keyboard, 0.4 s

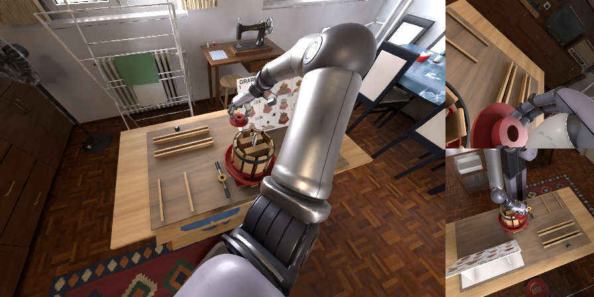R 67 439 492, 1 100 -1, -100 1 2, 31, tips 13 18 104, 20 61 105, 5 61 105, -9 35 47. Base. Head -46 53. Camera 684, 0 80 60, 100 0 0

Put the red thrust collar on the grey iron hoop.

> d40 r18 s58 q19 j1 x15
